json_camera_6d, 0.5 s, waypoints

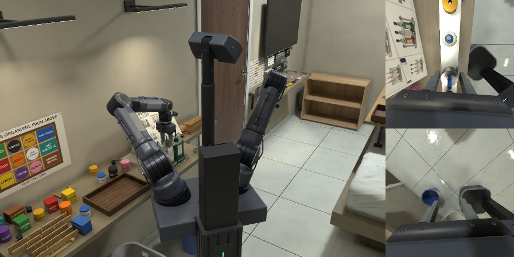R 384 13 1857, 2 91 41, 29 39 -87, 55. L -145 80 1833, 3 91 41, 76 25 -60, 47. Base. Camera 982, -2 -91 -41
{"right": {"position": [0.384, 0.013, 1.857], "rotation": [0.956, -0.137, 0.260, 0.293, 0.390, -0.873], "gripper": 0.055}, "left": {"position": [-0.145, 0.080, 1.833], "rotation": [0.647, -0.327, 0.689, 0.762, 0.246, -0.598], "gripper": 0.047}, "base": [0.000, 0.000, 0.000]}

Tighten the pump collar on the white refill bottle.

{"right": {"position": [0.384, 0.013, 1.857], "rotation": [0.956, -0.137, 0.259, 0.293, 0.391, -0.873], "gripper": 0.055}, "left": {"position": [-0.144, 0.079, 1.833], "rotation": [0.443, -0.378, 0.813, 0.896, 0.158, -0.415], "gripper": 0.007}, "base": [0.000, 0.000, 0.000]}
